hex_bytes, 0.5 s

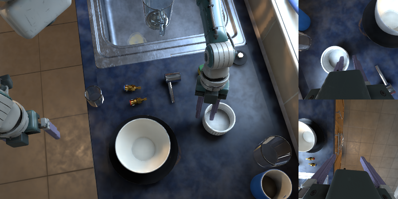R -267 719 164, 0 100 0, -98 0 -17, 80. L 158 862 264, -1 94 -34, -98 5 17, 28. Camera 903, 0 94 34, 100 0 0

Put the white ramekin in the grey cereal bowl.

8008008008008008000007FA7FF80D800800800FF3
